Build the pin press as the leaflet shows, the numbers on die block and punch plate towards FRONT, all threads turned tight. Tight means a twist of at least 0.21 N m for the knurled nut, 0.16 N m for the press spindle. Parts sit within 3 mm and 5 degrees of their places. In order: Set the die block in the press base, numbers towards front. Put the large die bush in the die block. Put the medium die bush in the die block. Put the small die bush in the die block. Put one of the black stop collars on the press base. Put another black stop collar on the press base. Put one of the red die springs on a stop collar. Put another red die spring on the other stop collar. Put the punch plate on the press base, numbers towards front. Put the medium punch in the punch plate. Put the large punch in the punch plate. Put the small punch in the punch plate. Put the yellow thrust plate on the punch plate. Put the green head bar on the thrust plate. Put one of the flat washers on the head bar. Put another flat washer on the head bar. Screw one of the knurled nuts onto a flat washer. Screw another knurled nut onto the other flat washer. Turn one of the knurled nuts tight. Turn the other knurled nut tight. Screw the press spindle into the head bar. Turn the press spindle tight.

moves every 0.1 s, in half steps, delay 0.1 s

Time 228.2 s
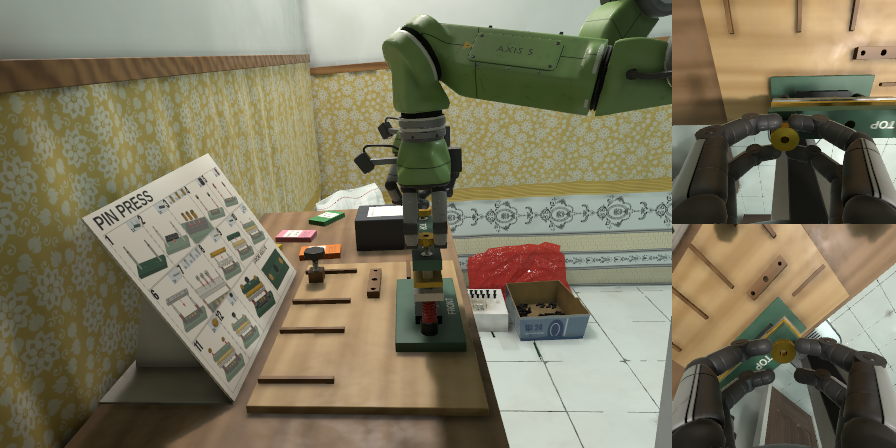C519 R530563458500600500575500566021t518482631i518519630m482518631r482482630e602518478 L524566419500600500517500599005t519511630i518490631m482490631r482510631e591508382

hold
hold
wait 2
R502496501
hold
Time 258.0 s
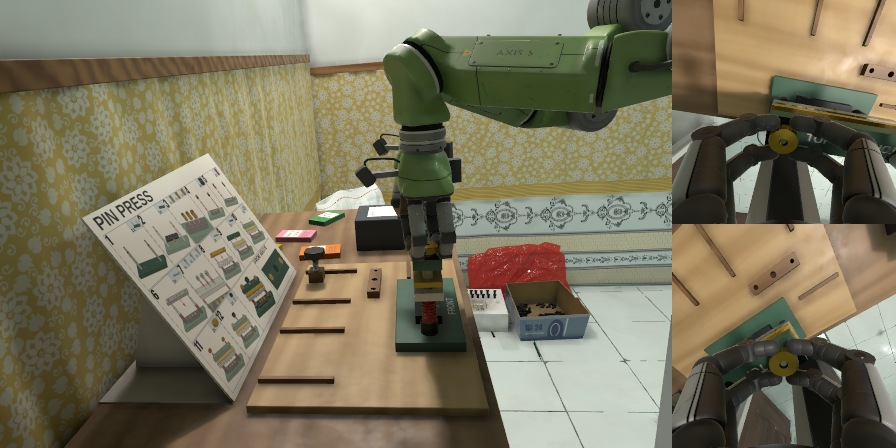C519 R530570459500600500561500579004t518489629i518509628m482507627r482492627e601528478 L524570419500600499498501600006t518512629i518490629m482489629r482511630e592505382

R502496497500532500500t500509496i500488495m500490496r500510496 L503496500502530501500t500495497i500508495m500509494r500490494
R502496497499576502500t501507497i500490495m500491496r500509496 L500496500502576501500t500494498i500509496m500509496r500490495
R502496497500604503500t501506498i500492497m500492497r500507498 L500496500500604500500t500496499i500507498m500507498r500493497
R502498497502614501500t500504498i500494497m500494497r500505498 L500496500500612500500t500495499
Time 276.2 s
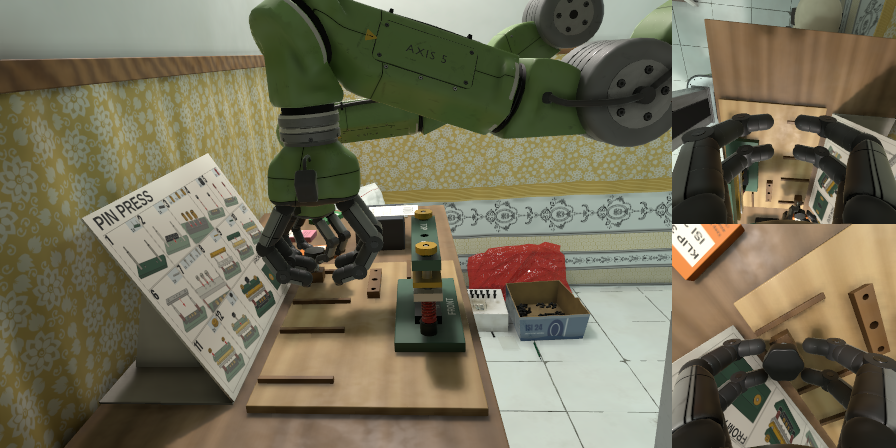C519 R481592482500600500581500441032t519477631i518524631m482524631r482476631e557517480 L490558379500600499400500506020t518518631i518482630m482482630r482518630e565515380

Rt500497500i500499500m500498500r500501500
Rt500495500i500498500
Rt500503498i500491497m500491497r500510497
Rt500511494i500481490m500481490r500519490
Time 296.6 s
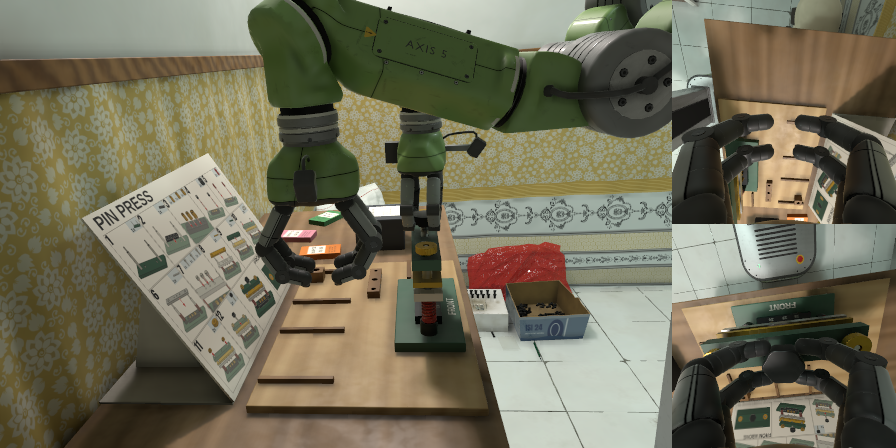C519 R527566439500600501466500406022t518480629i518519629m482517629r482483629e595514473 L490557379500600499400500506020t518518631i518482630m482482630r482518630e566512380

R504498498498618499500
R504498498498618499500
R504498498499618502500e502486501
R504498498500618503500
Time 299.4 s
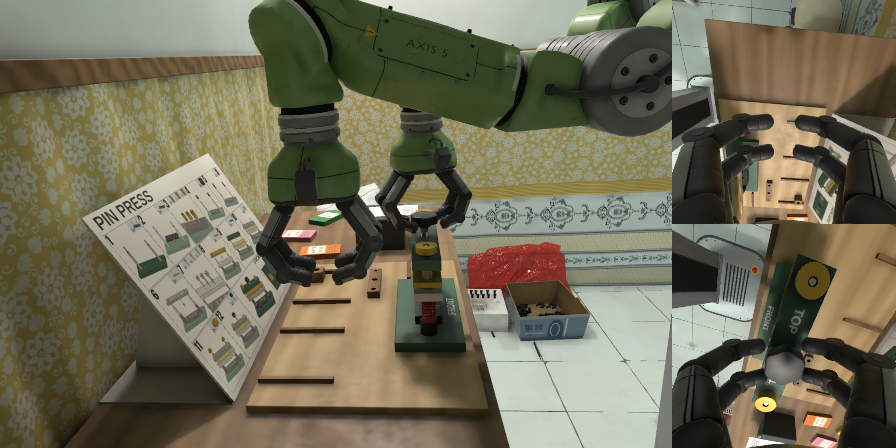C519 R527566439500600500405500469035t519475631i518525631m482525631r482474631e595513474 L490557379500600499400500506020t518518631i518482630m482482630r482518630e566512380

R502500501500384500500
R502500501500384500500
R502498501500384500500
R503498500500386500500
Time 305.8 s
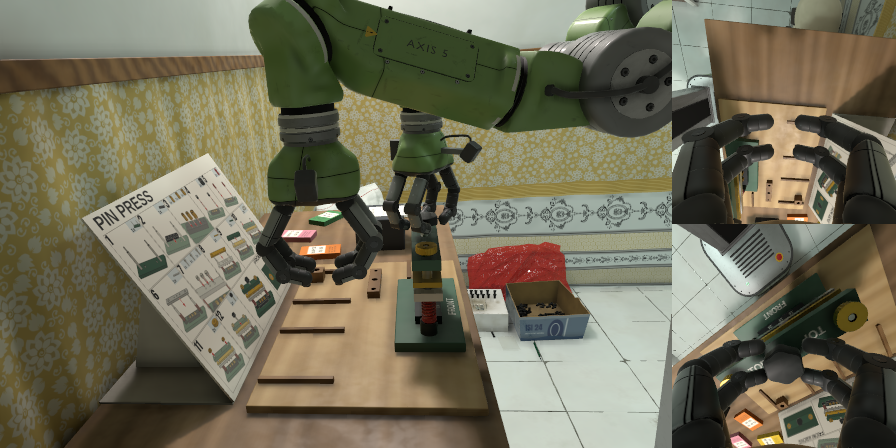C519 R527566439500600500444500417035t518474631i518526631m482525630r482474631e595515473 L490557379500600499400500506020t518518631i518482630m482482630r482518630e566512380

R502498501500382500500
R502498501500382500500
R503500500502384501500
R503500500502384501500
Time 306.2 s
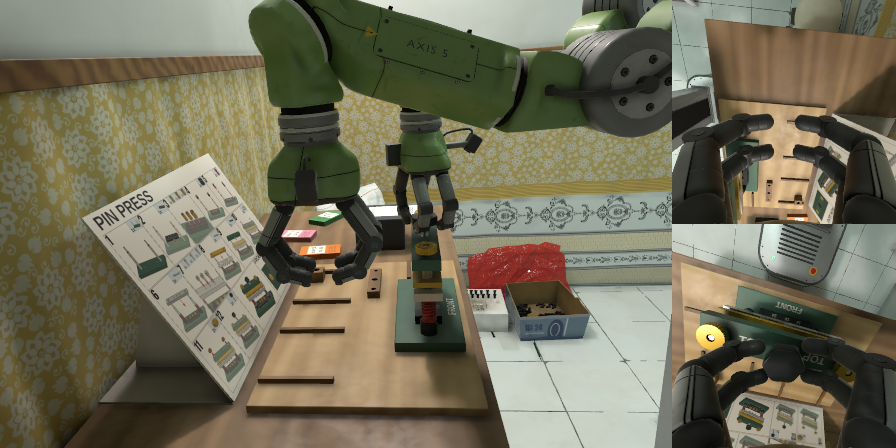C519 R527566439500600500529500404035t518474631i518526631m482525630r482474631e594518473 L490557379500600499400500506020t518518631i518482630m482482630r482518630e566512380

R502500501500382500500
R502498501500382500500
R502498501500384500500
R503500500500384500500t500503500i500497500m500498500r500503500
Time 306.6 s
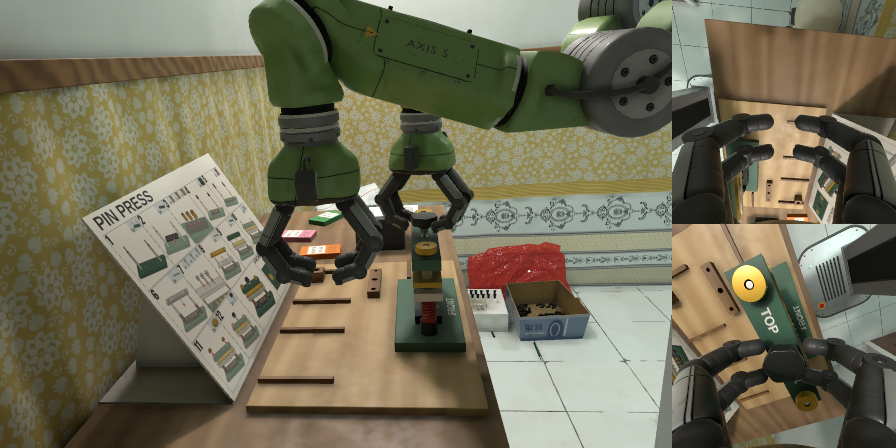C519 R527566439500600500592500461035t518474631i518526631m482525630r482474631e594521473 L490557379500600499400500506020t518518631i518482630m482482630r482518630e566512380

R502500501500384500500t500505500i500495500m500495500r500505500
R502498501502390501500i500495500r500505500
R503498500502432501500t500503500i500495500m500495501r500505500
R503500500500476500500t500502500i500498500m500495501r500505500
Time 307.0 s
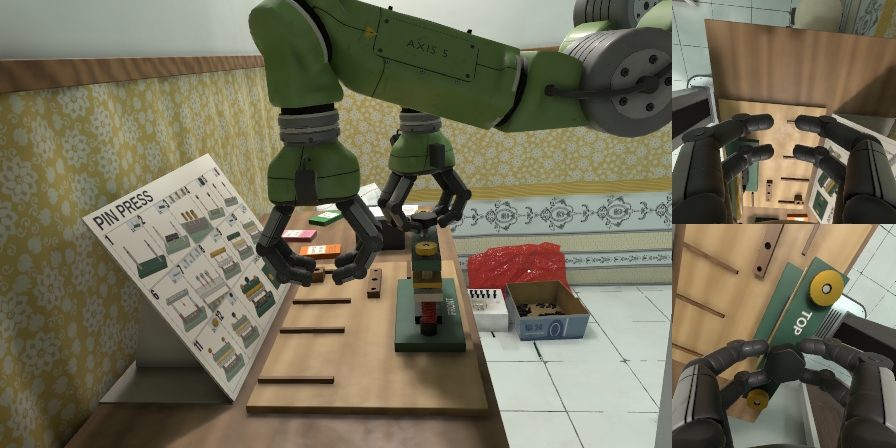C519 R527566439500600500589500545028t518478631i518522631m482522630r482478631e593524472 L490557379500600499400500506020t518518631i518482630m482482630r482518630e566512380

Rt500500498i500496498m500497498r500504498
Rt500506496i500487493m500488493r500512493
R502500501500508500500t500509494i500482490m500484490r500517490
R502498501500546500500i500484492m500486493r500515492
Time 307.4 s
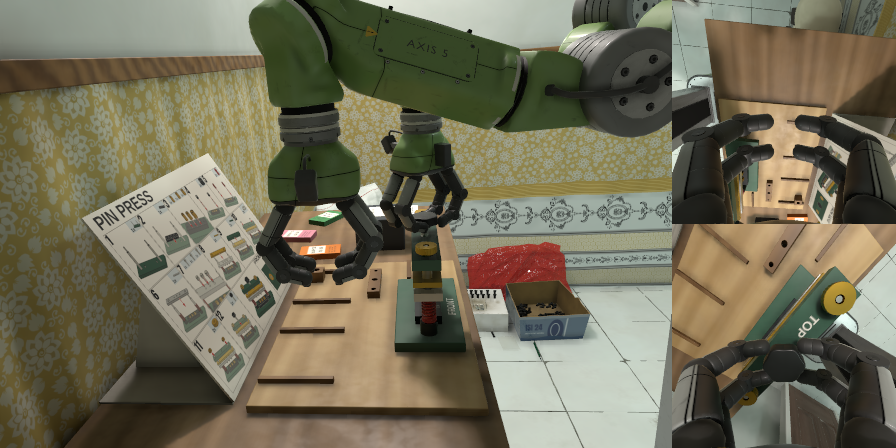C519 R527566439500600500584500554025t518479630i518520630m482519630r482482630e593525472 L490557379500600499400500506020t518518631i518482630m482482630r482518630e566512380

R502498501500588500500t501508497i500486494
R502498501499608502500i500486493
R502498501499612502500t500509496i500484492m500486493r500515492
R502498501500610500500i500483491m500485492r500516491
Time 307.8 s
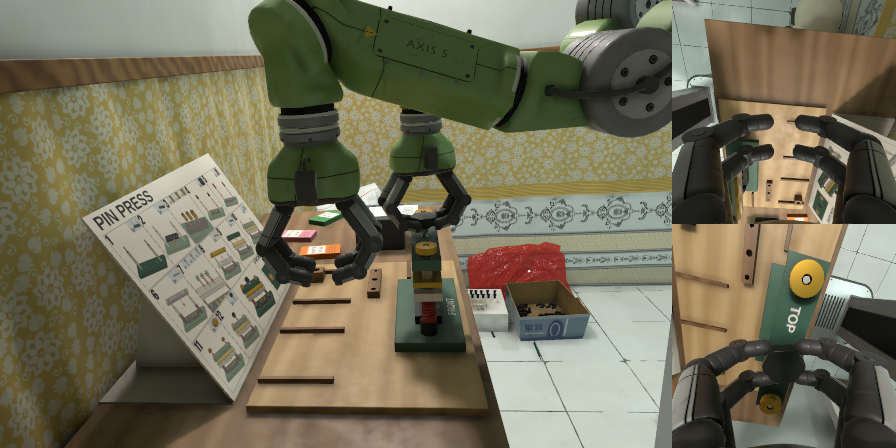C519 R527566439500600500600500502021t519481629i518518629m482517629r482483629e594522473 L490557379500600499400500506020t518518631i518482630m482482630r482518630e566512380

R502498501500610500500
R503498500500610500500t500508496i500485492m500486493r500515492
R503498500500610500500t501507496i500486493m500487493r500514493
R503498500499610502500
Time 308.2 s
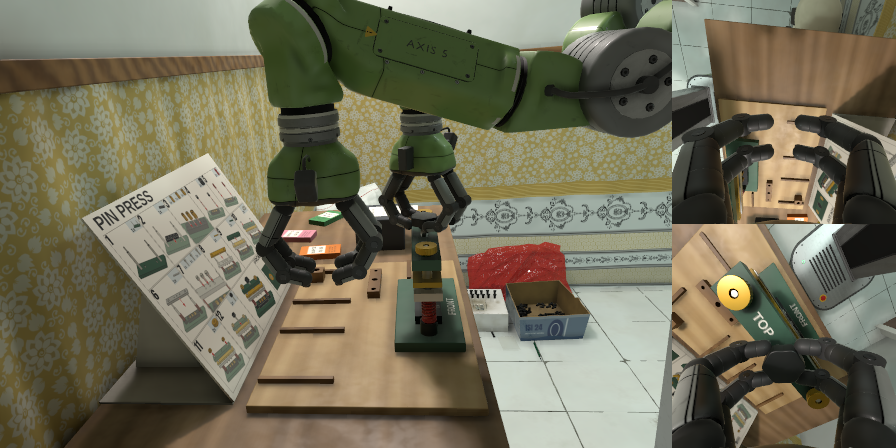C519 R527567439500600501569501427021t518481629i518518629m482517629r482483629e594518473 L490558379500600499400500506020t518518631i518482630m482482630r482518630e566512380

R503498500499612502500i500487494m500488494
R504498501498612499500t499506497r500513493
R504498501498610499500t499506497m500489494
R504498501499610502500
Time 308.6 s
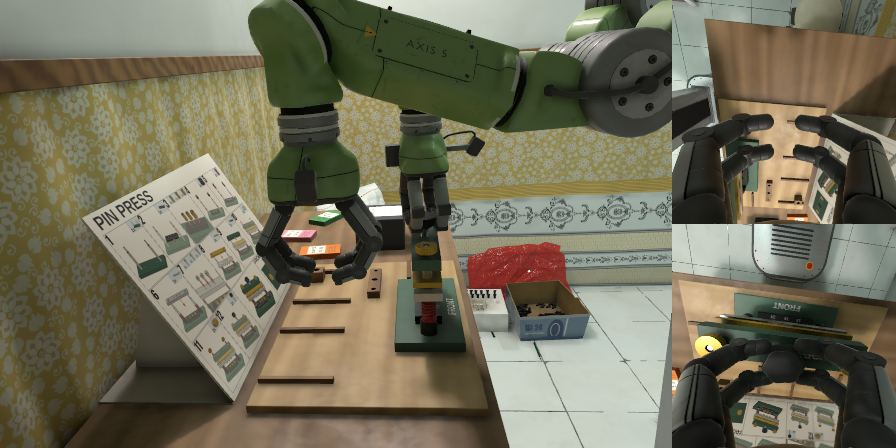C519 R527567439500600500492500400021t519481629i518518629m482517629r482482629e595514473 L490558379500600499400500506020t518518631i518482630m482482630r482518630e566512380

R504498501499610502500
R503498500500610500500
R503498500500612500500
R504498498500612500500t500506497i500488494r500512494
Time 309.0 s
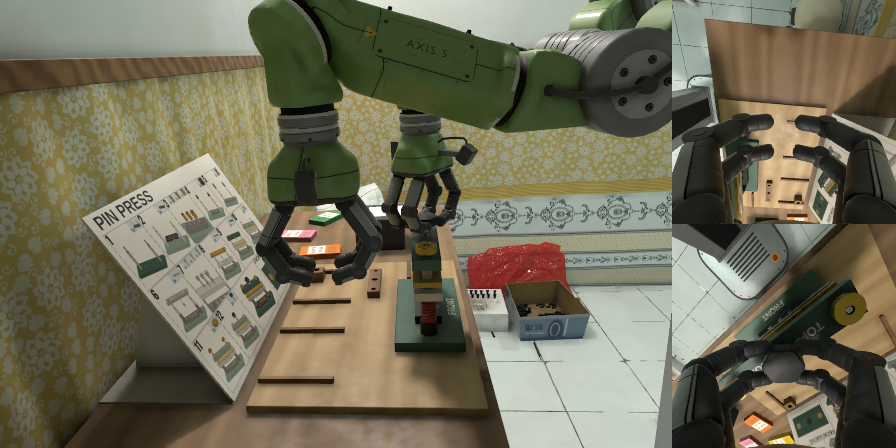C519 R527567439500600500421500438021t518481629i518518629m482517629r482482629e595510474 L490557379500600499400500506020t518518631i518482630m482482630r482518630e566512380

R504498498500606500500
R504498498499582502500
R504498498499558502500
R504498498500548500500
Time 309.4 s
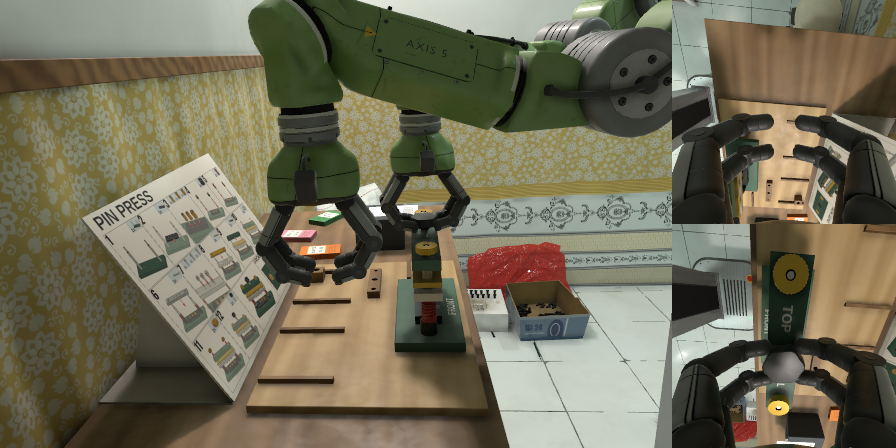C519 R527567439500600500400500509021t518481629i518518629m482517629r482483629e596506474 L490558379500600499400500506020t518518631i518482630m482482630r482518630e566512380

R504498498502548501500
R504498498502548501500
R504498498500544500500
R501498498500528500500
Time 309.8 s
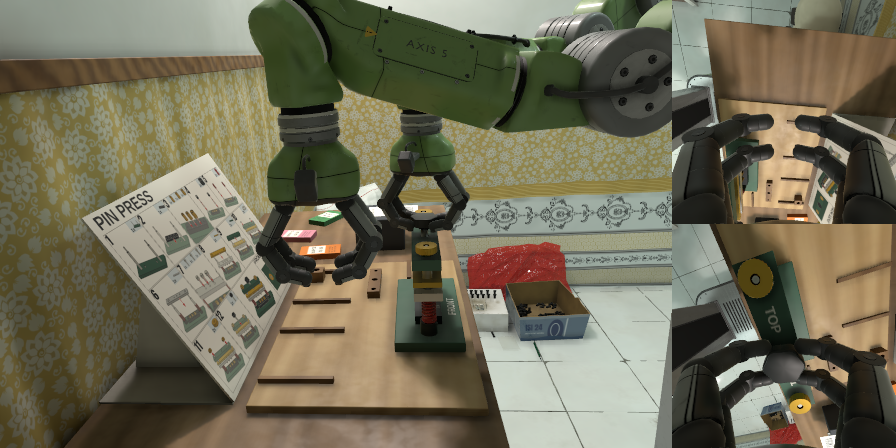C519 R527567439500600500410500543021t518481629i518518629m482518629r482484629e596504474 L490557379500600499400500506020t518518631i518482630m482482630r482518630e566512380

Rm500491495r500509495
R501498496
R501498496500504500500
Rt500506498i500490496m500494498r500506497
Rt500502499i500496499m500498499r500502499
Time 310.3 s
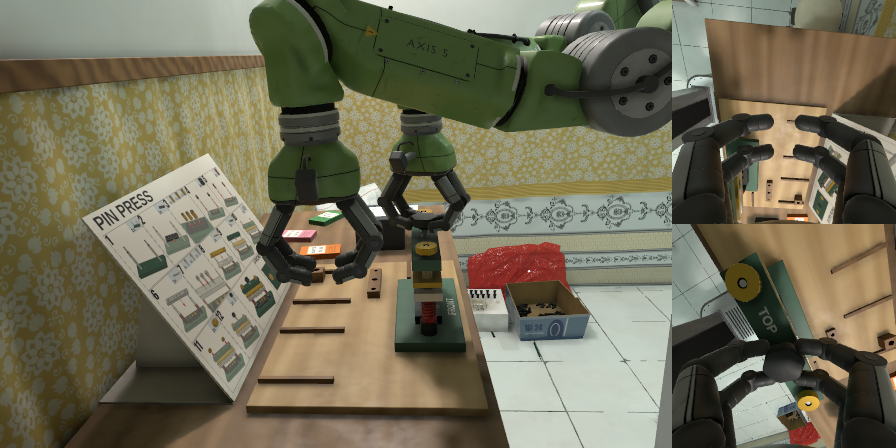C519 R527567439500600500415500552024t518479629i518519629m482516628r482485629e596504474 L490557379500600499400500506020t518518631i518482630m482482630r482518630e566512380

Rt500499500i500500501m500501500r500499500
Rt500499500i500501500
Rt500498500i500501500m500502500r500498500
Ri500502499r500498499
Rt500495500i500505500m500506500r500493500
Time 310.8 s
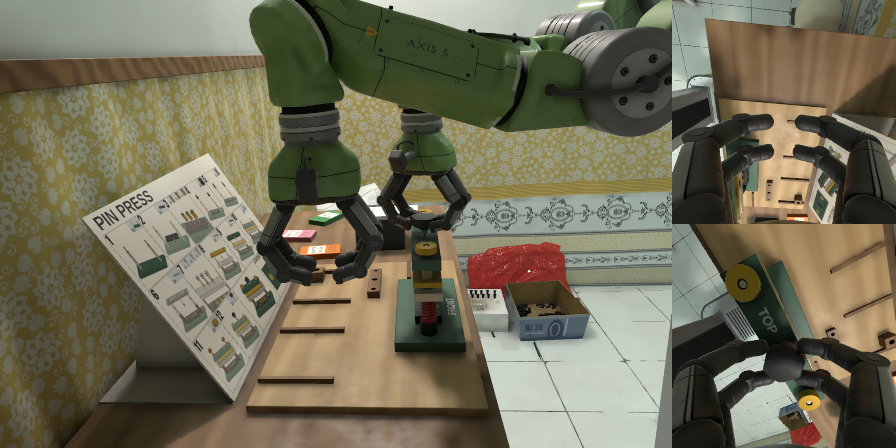C519 R527566439500600500415500553028t518477630i518521630m482518629r482482630e596504474 L490557379500600499400500506020t518518631i518482630m482482630r482518630e566512380

Rt500497500i500506500m500508501r500491500
Rt500498501m500509502r500490501
Ri500502501r500495501
Rm500502501r500499501
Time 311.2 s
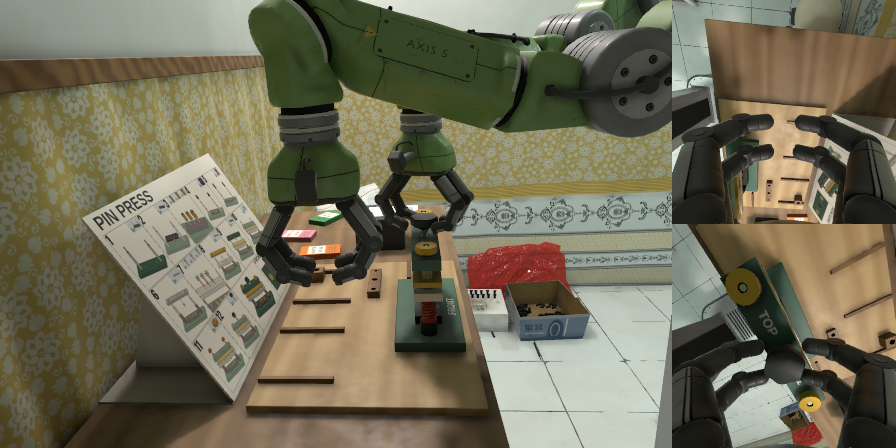C519 R527567438500600500416500554037t518473630i518526630m482525630r482474630e596504474 L490558379500600499400500506020t518518631i518482630m482482630r482518630e566512380

Rm500499500
hold
Rm500499500r500501500
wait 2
R502482501 Le500490500
R502466507e502494501 Le500488500
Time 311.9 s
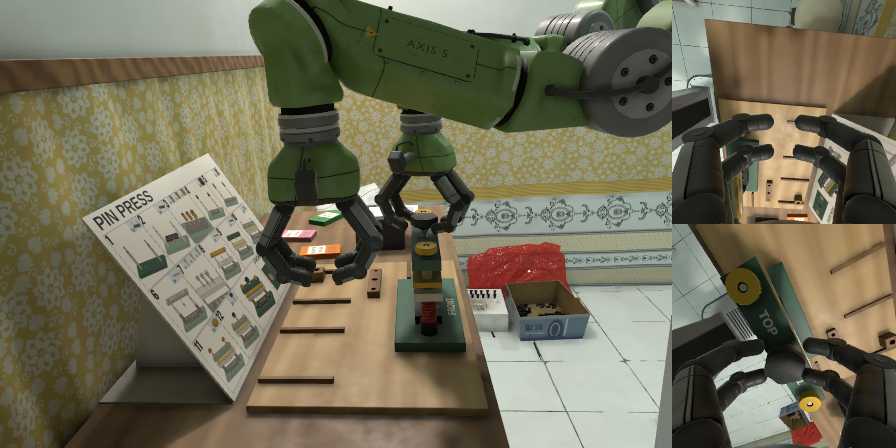C519 R527567439500600500416500554038t518473631i518527631m482527630r482473631e596504474 L490557379500600499400500506020t518518631i518482630m482482630r482518630e566512380

R507454530
R512450557
R511450577
R513458591
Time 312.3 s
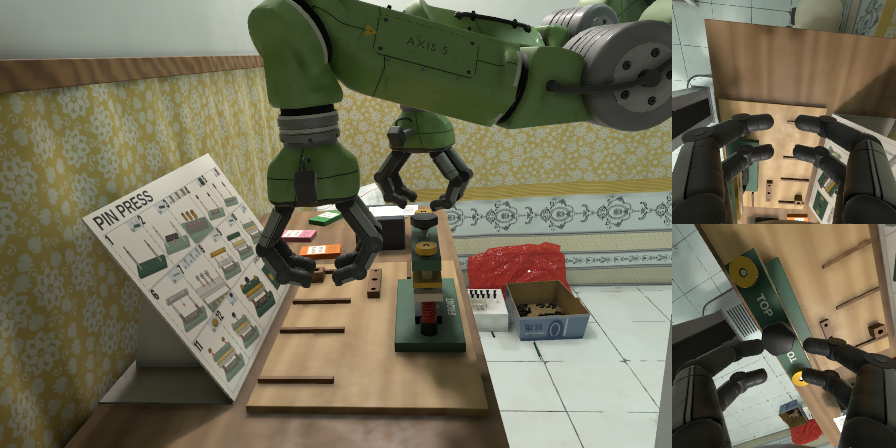C519 R528557445500600500416500554037t518473631i518527631m482527630r482473631e599501476 L490558379500600499400500506020t518518631i518482630m482482630r482518630e566511380

R514464597
R513472591
R511484571
R508494549
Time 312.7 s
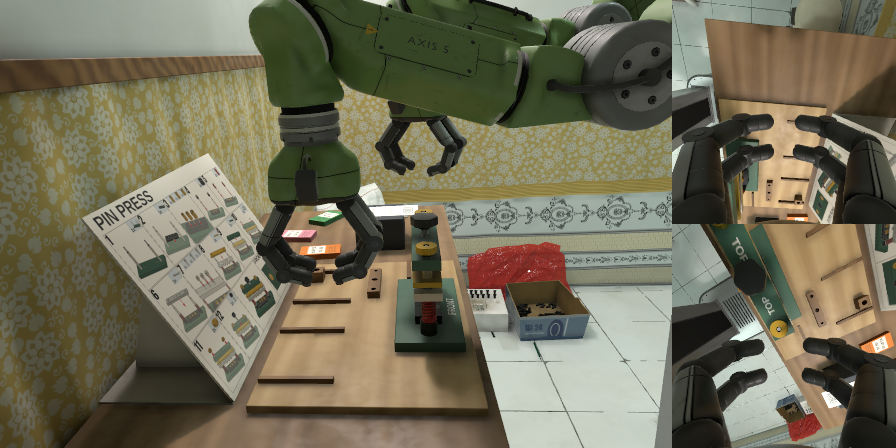C519 R530550464499600499416500554037t518473631i518527631m482527630r482473631e605501479 L490557379500600499400500506020t518518631i518482630m482482630r482518630e566511380

R504498524
R504500508
hold
hold
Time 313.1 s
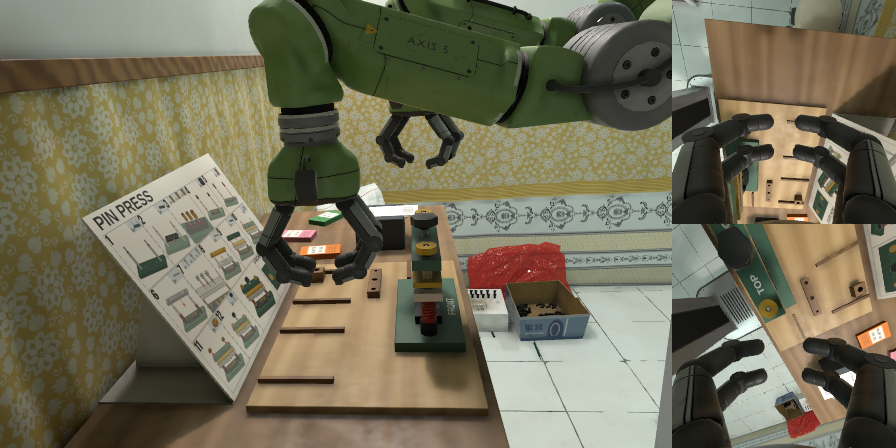C519 R531549471500600500416500554037t518473631i518527631m482527630r482473631e606501479 L490557379500600499400500506020t518518631i518482630m482482630r482518630e566511380

hold
hold
hold
hold
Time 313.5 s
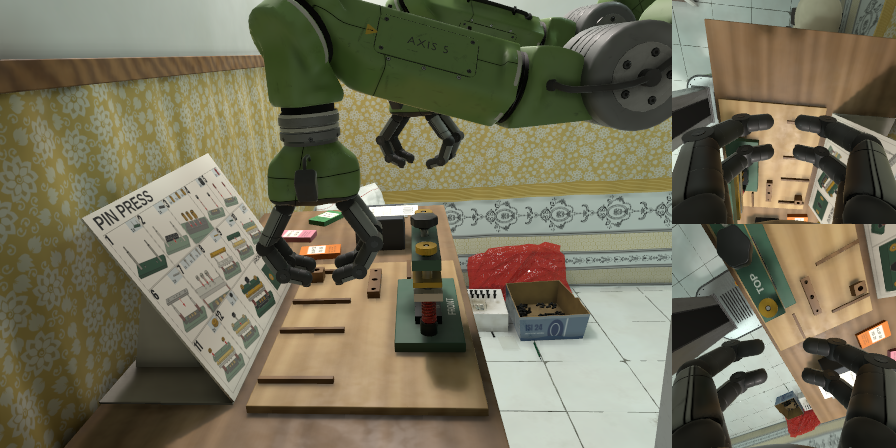C519 R531549471500600500416500554037t518473631i518527631m482527630r482473631e606501479 L490557379500600499400500506020t518518631i518482630m482482630r482518630e566511380

hold
hold
hold
hold
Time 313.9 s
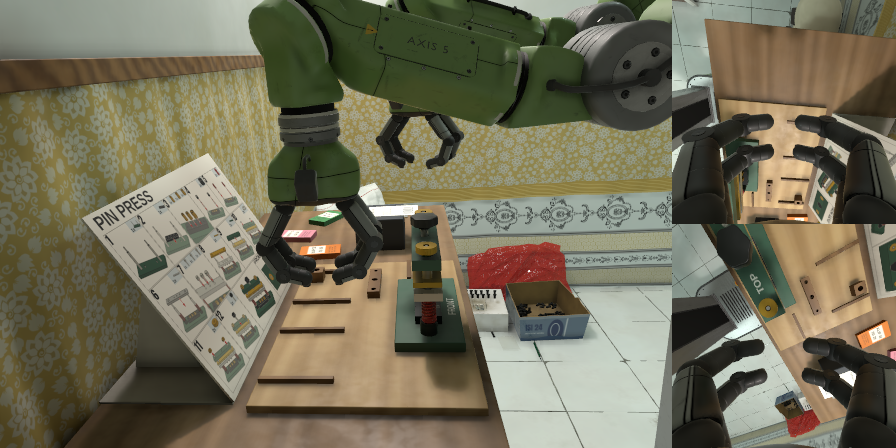C519 R531549471500600500416500554037t518473631i518527631m482527630r482473631e606501479 L490557379500600499400500506020t518518631i518482630m482482630r482518630e566511380

done
